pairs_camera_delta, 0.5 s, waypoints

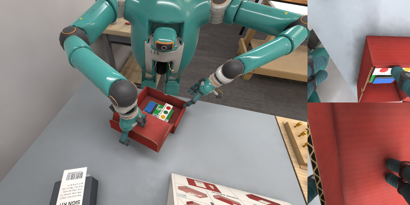R -76 117 552, 1 60 80, 48 -71 52, 77, tips 0 -48 145, 12 46 146, -12 46 146. L 176 -23 700, -51 43 74, -42 62 -66, 92, tips 0 55 145, 12 -54 147, -12 -54 147. Base. Camera 607, 2 -63 -78

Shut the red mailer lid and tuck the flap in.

R: position x=+30 y=-61 z=-12 rotation rx=-2.2 ry=-1.0 rz=+0.9 grip=-1 thumb thumb_x=+0 thumb_y=+0 thumb_z=+0 index index_x=+0 index_y=-1 index_z=+0 middle middle_x=+0 middle_y=+0 middle_z=+0 | L: position x=+1 y=+5 z=+7 rotation rx=+1.8 ry=+0.8 rz=-0.7 grip=-1 thumb thumb_x=+0 thumb_y=+0 thumb_z=+0 index index_x=+0 index_y=+0 index_z=+0 middle middle_x=+0 middle_y=+0 middle_z=+0
